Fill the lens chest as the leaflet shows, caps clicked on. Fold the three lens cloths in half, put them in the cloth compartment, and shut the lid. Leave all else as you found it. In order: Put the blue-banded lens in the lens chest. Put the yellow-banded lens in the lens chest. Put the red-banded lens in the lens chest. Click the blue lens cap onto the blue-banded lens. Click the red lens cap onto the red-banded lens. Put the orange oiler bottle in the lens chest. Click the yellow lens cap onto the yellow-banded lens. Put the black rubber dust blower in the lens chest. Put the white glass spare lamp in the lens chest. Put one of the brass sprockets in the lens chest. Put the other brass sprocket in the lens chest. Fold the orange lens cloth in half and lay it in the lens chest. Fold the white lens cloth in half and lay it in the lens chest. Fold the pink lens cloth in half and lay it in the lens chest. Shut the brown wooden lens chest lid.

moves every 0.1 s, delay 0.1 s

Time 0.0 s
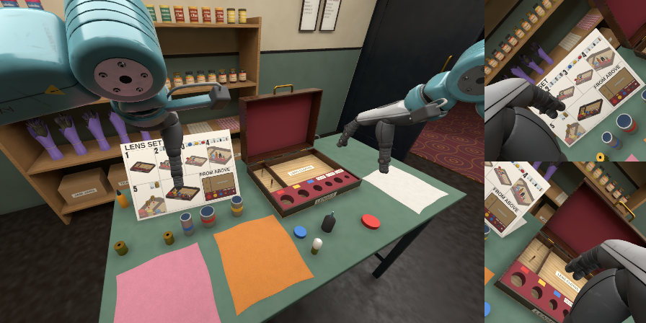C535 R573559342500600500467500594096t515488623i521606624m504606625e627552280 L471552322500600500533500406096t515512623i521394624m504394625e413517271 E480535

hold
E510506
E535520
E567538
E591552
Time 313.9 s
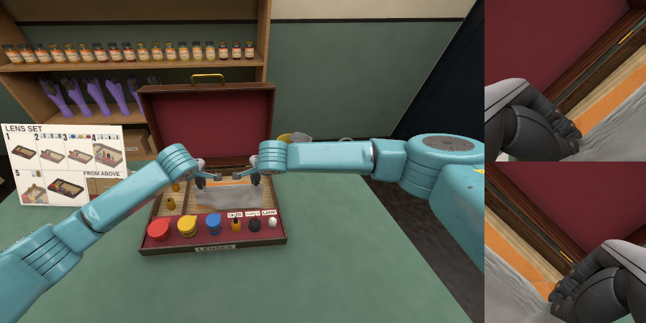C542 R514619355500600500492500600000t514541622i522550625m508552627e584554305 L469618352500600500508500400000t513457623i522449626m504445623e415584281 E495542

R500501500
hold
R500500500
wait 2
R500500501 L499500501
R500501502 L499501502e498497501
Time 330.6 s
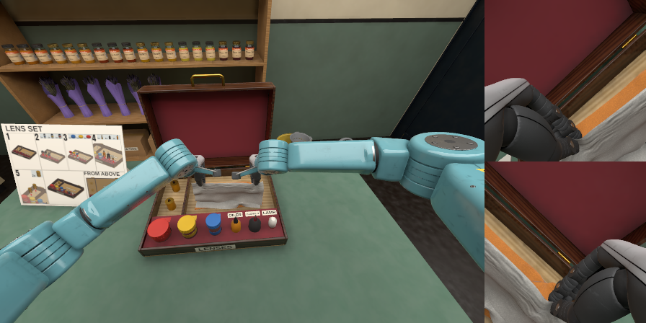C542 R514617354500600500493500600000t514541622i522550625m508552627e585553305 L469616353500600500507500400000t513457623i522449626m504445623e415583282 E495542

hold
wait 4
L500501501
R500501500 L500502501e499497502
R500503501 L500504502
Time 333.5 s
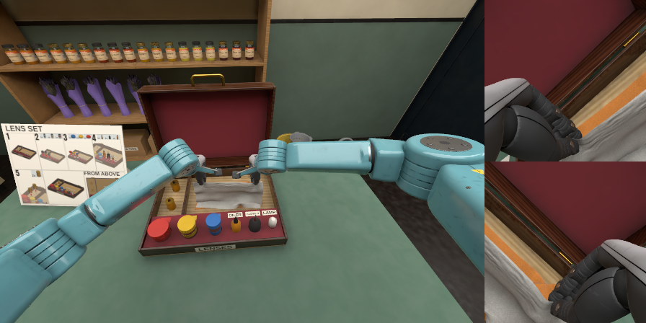C542 R514618356500600500492500600000t514541622i522550625m508552627e583554305 L469618356499600500507500400000t513457623i522449626m504445623e417583283 E495542

R500496493 L500496488
R501498492 L501498487
R501499492 L501500487
R501501493 L501501488
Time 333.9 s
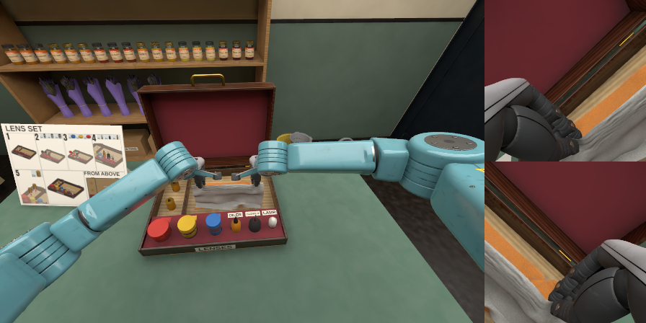C542 R515617353501600500493500600000t514541622i522550625m508552627e584553305 L469616351499600500507500400000t513457623i522449626m504445623e415584281 E495542

R500503497 L500504492
R500506501 L500507496
R500506504 L500508501
R500506506 L499508506
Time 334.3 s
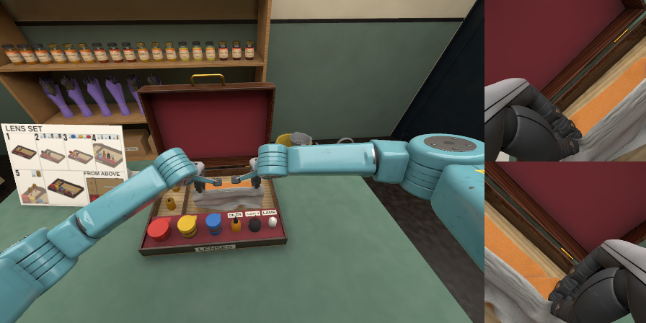C542 R515619352501600500493500600000t514541622i522550625m508552627e585554305 L469618348499600500507500400000t513457623i522449626m504445623e414585280 E495542

R500505507 L499505510
R500505507 L499503512
R500504508 L499502513
R500503507 L499502512
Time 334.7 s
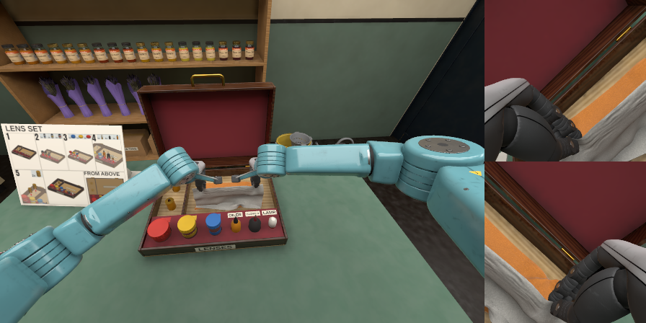C542 R514621355501600500493500600000t514541622i522550625m508552627e583555305 L469621352499600500507500400000t513457623i522449626m504445623e415585280 E495542

R500502506 L499501509
R499502504 L499501507
R500501503 L499501505
R500501502 L499500503
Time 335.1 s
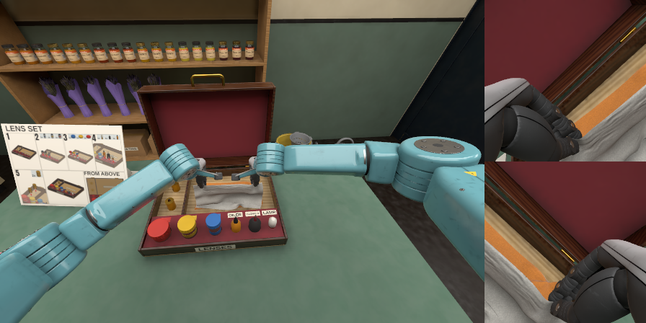C542 R514622357501600500493500600000t514541622i522550625m508552627e582555306 L468621356499600500507500400000t513457623i522449626m504445623e417584282 E495542

hold
L500500501
hold
L500500500
hold
R500500501
R500501501 L499501501
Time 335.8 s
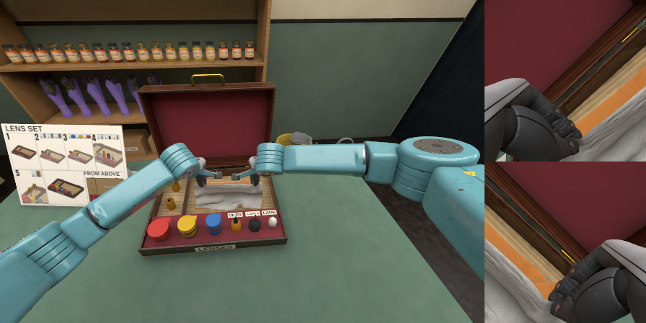C542 R514622358501600500493500600000t514541622i522550625m508552627e582555306 L468621356499600500507500400000t513457623i522449626m504445623e417584282 E495542

R500502502 L499503503
R500504504 L500504505
R500505506 L500505507
R500507507500500501500 L499506508
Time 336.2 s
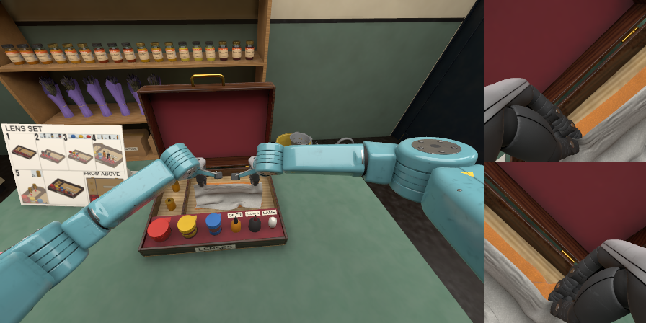C542 R514623359501600500493500600000t514541622i522550625m508552627e581556306 L468622357499600500507500400000t513457623i522449626m504445623e418584282 E495542

R500508508 L498507510e502497503
R499509509 L499508511501499499500e503497504
R499510510501499500500 L499509512
R499510510 L499510511501500500500
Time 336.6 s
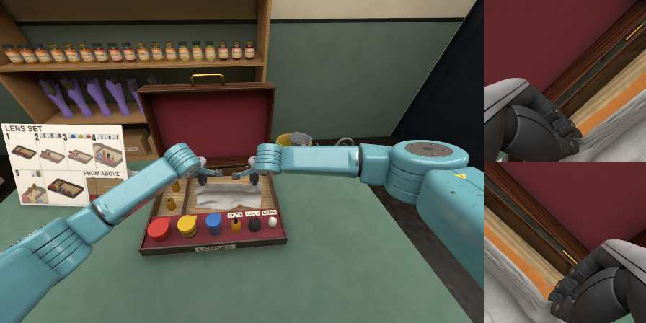C542 R514626362500600500493500600000t514541622i522550625m508552627e579558306 L468625362500600500508500400000t513457623i522449626m504445623e420583284 E495542

R500510510 L499510511
R500510509501500500500 L499511510502500500500
R499511509502500500500 L499511510503500500500
R499511509502500500500 L499511509503500500500
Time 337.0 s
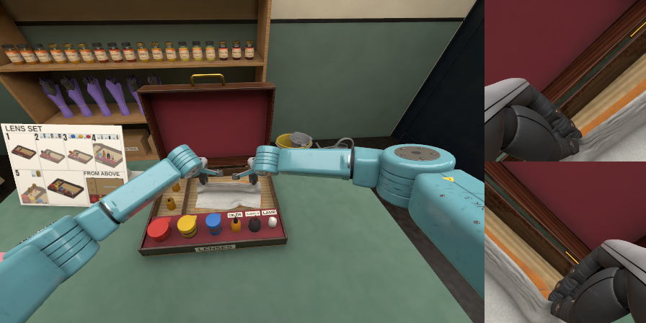C542 R514630366500600501492499600000t514541622i522550625m508552627e577560306 L468629366500600502508502400000t513457623i522449626m504445623e422583284 E495542

R499510509502500501500 L499511509503500500500
R499510508502500501500 L499512509503500500500
R500511508502500500500 L499512509503500500500
R500510508502500500500 L499511507503500501500
